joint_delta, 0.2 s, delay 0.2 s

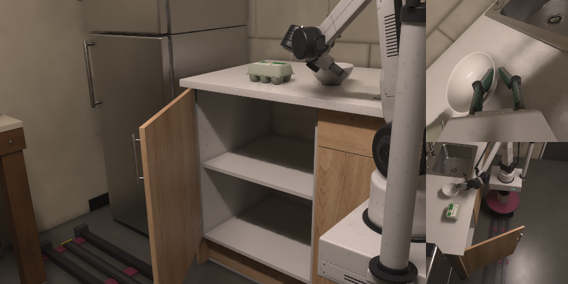R joints 29 14 126 -58 81 105, 442 -461 439, -25 -81 -53, -84 46 -30, 12. Torso joints 126. Camera -282 979 724, 65 -69 -32, -74 -67 -4

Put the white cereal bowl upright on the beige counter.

R500501504499498503488
